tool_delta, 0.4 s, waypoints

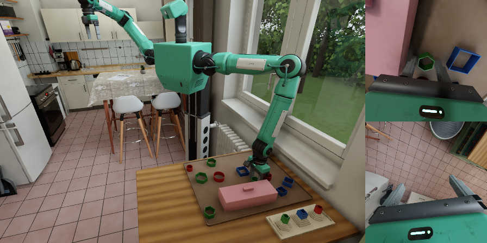R -555 48 1289, 0 100 0, 75 0 -66, 110. L 366 731 748, 0 100 1, -33 -1 94, 47. Base. Camera 757, -1 45 89, 100 2 0

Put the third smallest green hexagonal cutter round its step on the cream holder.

R500500500500500500500 L500499490500500500482 B500500500
